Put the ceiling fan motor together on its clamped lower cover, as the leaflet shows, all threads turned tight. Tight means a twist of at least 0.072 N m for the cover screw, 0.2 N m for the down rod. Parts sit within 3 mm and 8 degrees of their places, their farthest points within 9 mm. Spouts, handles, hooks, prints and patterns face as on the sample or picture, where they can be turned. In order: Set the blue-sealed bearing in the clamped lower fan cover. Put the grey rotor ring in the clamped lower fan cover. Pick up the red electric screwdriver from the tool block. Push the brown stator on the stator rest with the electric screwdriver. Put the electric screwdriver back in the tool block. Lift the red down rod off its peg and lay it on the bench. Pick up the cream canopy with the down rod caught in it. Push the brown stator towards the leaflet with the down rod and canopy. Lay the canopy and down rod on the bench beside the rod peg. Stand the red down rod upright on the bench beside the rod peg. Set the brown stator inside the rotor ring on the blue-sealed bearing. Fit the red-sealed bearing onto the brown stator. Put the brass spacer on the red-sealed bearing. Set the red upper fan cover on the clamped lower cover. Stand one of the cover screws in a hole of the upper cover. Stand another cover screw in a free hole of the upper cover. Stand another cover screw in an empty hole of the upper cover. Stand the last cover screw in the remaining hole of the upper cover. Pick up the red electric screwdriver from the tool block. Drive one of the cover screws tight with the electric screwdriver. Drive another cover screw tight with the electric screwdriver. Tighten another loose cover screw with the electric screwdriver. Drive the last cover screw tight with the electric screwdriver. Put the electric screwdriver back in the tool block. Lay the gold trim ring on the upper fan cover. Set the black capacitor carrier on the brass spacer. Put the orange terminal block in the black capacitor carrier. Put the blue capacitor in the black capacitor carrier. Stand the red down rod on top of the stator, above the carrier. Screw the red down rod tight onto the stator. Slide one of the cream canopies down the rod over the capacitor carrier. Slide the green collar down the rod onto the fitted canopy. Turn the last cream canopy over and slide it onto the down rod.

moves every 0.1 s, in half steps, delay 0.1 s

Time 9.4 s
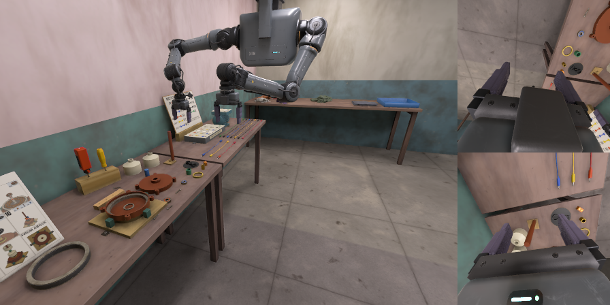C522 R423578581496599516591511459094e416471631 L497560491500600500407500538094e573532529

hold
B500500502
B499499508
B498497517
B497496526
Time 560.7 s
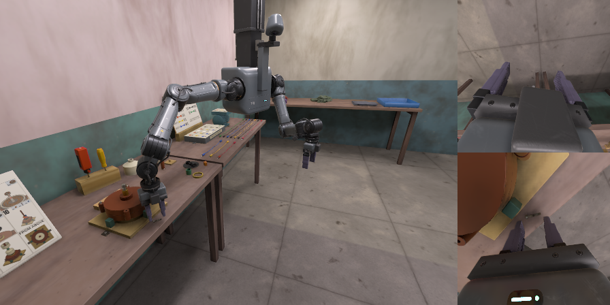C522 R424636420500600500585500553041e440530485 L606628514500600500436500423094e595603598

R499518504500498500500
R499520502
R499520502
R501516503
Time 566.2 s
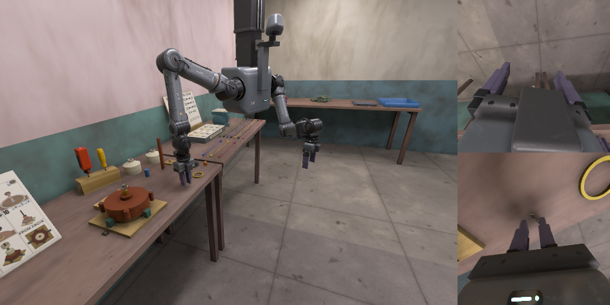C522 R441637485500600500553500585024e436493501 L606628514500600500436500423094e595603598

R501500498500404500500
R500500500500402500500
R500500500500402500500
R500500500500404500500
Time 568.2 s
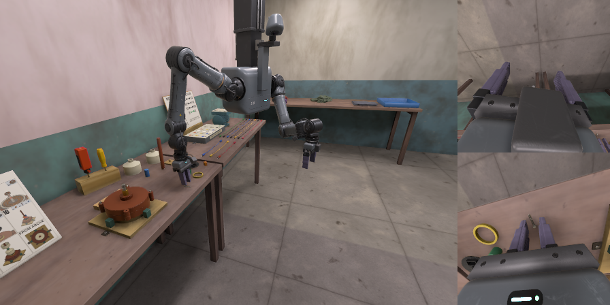C522 R441635485513599497458503409024e448491490 L606628514500600500436500423094e595603598

R501492503491488470500
R499490502491486470500
R499490502488486471500
R499490504488486471500
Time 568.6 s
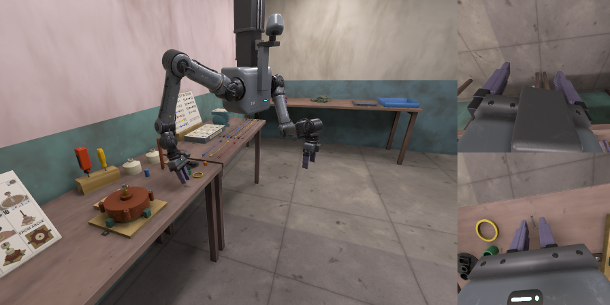C522 R441632485536593492469504405024e443496492 L606628514500600500436500423094e595603598

R501492504488488471500
R499494504488488473500
R497502503490492480500
R497510503495496488500
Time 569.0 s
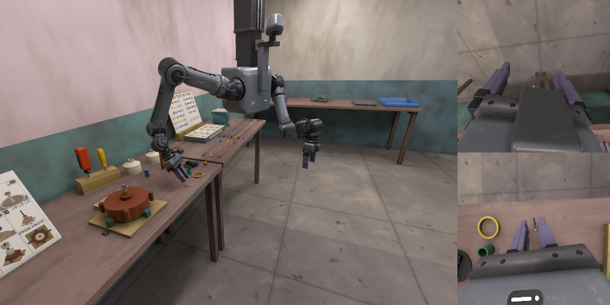C522 R440631486554583488478501402024e437505493 L606628514500600500436500423094e595603598

R499510502497498495500
hold
hold
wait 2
R498506499501498498500
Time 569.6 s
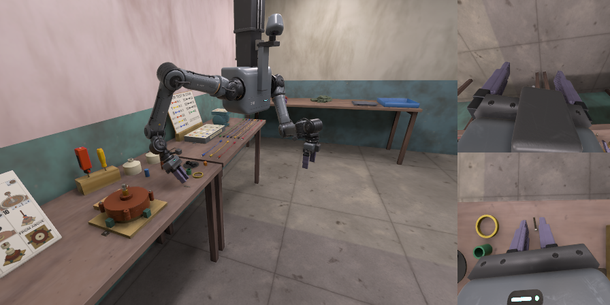C522 R440633487556582488479500402024e436508493 L606628514500600500436500423094e595603598

R498512499501496498500
R498516499500496500500
R499518497500496500500
R499522497
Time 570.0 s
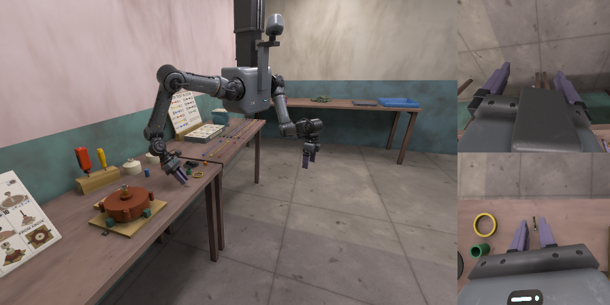C522 R440635487557582489481500402024e435511492 L606628514500600500436500423094e595603598

R500520500
R500516500
R500512500
R500506500
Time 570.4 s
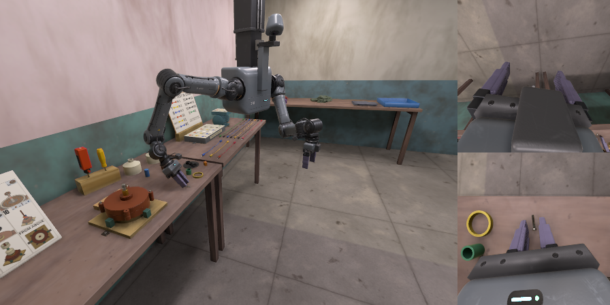C522 R440639486557582490482500402024e435515492 L606628514500600500436500423094e595603598

hold
R500502500500500500476
hold
hold
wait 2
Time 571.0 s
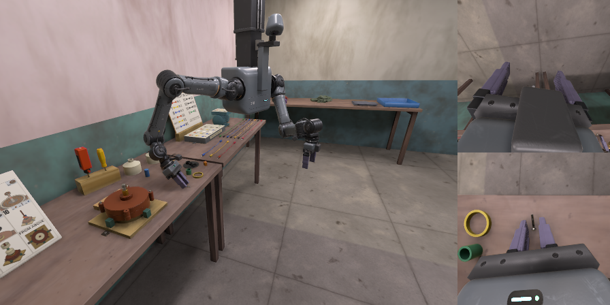C522 R440640486557582490482500402022e435515492 L606628514500600500436500423094e595603598

hold
hold
hold
hold
